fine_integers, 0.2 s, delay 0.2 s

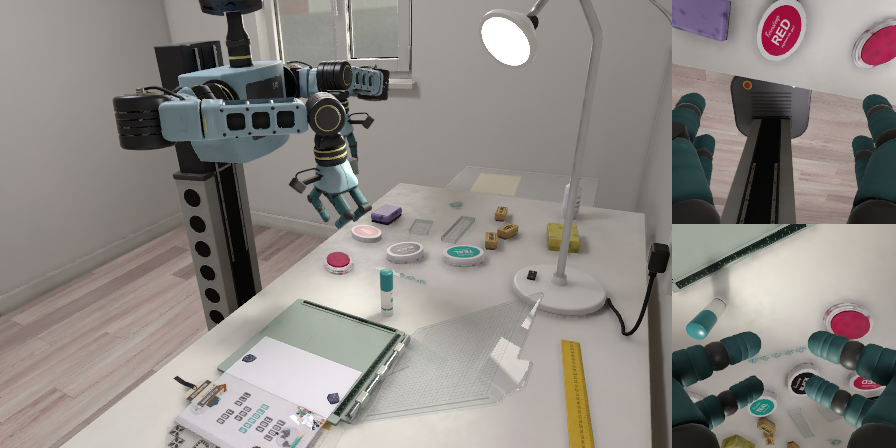R 443 -348 165, 5 8 -100, -82 57 0, 28, tips 19 -22 108, 19 23 109, -19 23 109, -19 -23 109. L 341 -69 194, 0 0 -100, 0 -100 0, 112, tips 19 66 131, 19 -66 131, -19 -66 131, -19 66 131. Camera 740 -1108 535, -34 84 -41, 94 35 -6
44318,-34795,16524,-14259,27060,690,2789,1857,-2151,10844,1857,2258,10862,-1857,2258,10862,-1857,-2259,10862,34115,-6926,19367,-31387,-27,23,11170,1856,6610,13104,1857,-6609,13104,-1857,-6609,13104,-1857,6614,13101

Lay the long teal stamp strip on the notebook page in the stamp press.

46619,-32798,14186,-18650,23967,1174,2809,1857,-2212,10910,1857,2202,10927,-1857,2203,10927,-1857,-2203,10927,34106,-6927,19368,-31391,-23,33,11170,1856,6610,13104,1857,-6609,13104,-1857,-6609,13104,-1857,6614,13101
